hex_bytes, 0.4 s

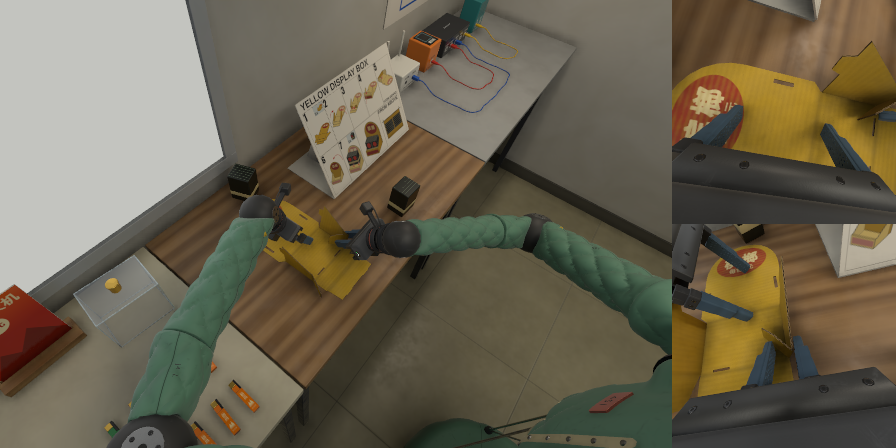R 75 871 573, -58 69 43, 60 0 80, 26. L -67 882 607, 31 86 41, 80 0 -60, 109. Base. Camera 899, 5 81 58, 100 -6 0

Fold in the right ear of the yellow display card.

81880E812800800800C2980080080080080080001B800800800
